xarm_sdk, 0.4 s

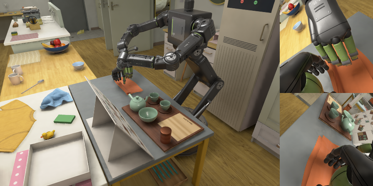R 469 -65 824, 5 -1 -100, 7 100 -1, 53, tips 15 13 124, 21 81 125, 4 81 125, -12 81 122, -28 83 109. L 547 -1 825, -5 3 -100, -16 99 4, 53, tips 15 -13 125, 21 -81 125, 4 -81 126, -12 -82 121, -27 -83 109. Base. Camera 894 1147 1444, -33 -79 -52, -91 41 -3
right.set_servo_cartesian([469.4, -64.9, 823.5, -179.5, 3.2, 175.8])
right.set_gripper_position(472)
right.move_thumb(15.1, 12.8, 124.2)
right.move_index(20.8, 80.8, 125.4)
right.move_middle(4.4, 81.2, 125.5)
right.move_ring(-12.3, 81.3, 121.7)
right.move_little(-27.7, 83.4, 109.2)
left.set_servo_cartesian([547.2, -1.0, 824.7, 177.7, -2.4, -170.6])
left.set_gripper_position(473)
left.move_thumb(14.7, -12.6, 124.6)
left.move_index(20.8, -81.0, 125.5)
left.move_middle(4.2, -81.0, 125.6)
left.move_ring(-12.4, -81.7, 121.4)
left.move_little(-27.2, -83.3, 109.1)
base.move(0.0, 0.0, 0.0)

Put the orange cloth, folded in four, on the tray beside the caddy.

right.set_servo_cartesian([452.0, -41.3, 819.0, -181.1, 5.1, 182.4])
right.set_gripper_position(471)
right.move_thumb(15.1, 12.9, 124.2)
right.move_index(20.5, 80.4, 125.3)
right.move_ring(-12.2, 81.3, 121.8)
right.move_little(-28.0, 83.0, 109.3)
left.set_servo_cartesian([536.4, -26.4, 819.7, 179.6, -0.9, -177.3])
left.set_gripper_position(475)
left.move_thumb(14.8, -12.7, 124.6)
left.move_index(20.8, -80.9, 125.5)
left.move_middle(4.1, -81.1, 125.8)
left.move_ring(-12.5, -81.5, 121.4)
left.move_little(-27.1, -83.5, 109.0)
base.move(0.1, 0.2, 0.0)
